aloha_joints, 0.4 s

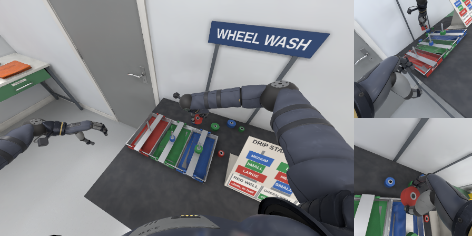R joints 84 27 -110 88 56 -91 125, 573 -198 150, -6 -4 -100, 54 -84 0, 51, tips 15 13 124, 24 79 125, 6 79 125, -10 43 56, -22 42 51. L joints 42 64 -55 75 130 -64 -70, 504 342 167, -10 -34 -93, -50 83 -25, 60, tips 15 -9 124, 21 -84 125, 4 -84 125, -13 -84 122, -27 -86 109. Torso joints 847. Base. Head -8 50. Camera 126 -11 714, 64 -9 -77, -14 -99 0
[0.734, 1.125, -0.957, 1.308, 2.264, -1.118, -1.214, 0.63, 0.015, -0.009, 0.124, 0.021, -0.084, 0.125, 0.004, -0.084, 0.125, -0.013, -0.084, 0.122, -0.027, -0.086, 0.109, 1.469, 0.466, -1.928, 1.540, 0.975, -1.584, 2.186, 0.53, 0.015, 0.013, 0.124, 0.024, 0.079, 0.125, 0.006, 0.079, 0.125, -0.010, 0.043, 0.056, -0.022, 0.042, 0.051, 0.847, 0.000, 0.000, 0.000, -0.138, 0.873]

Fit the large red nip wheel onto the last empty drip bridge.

[0.732, 1.124, -0.957, 1.306, 2.264, -1.117, -1.216, 0.62, 0.015, -0.009, 0.124, 0.021, -0.084, 0.125, 0.004, -0.084, 0.125, -0.013, -0.084, 0.122, -0.027, -0.086, 0.109, 1.484, 0.347, -1.933, 1.503, 0.941, -1.520, 2.058, 0.38, 0.015, 0.027, 0.123, 0.023, 0.071, 0.125, 0.006, 0.072, 0.124, -0.010, 0.044, 0.055, -0.021, 0.042, 0.051, 0.849, 0.000, 0.000, 0.000, -0.138, 0.873]
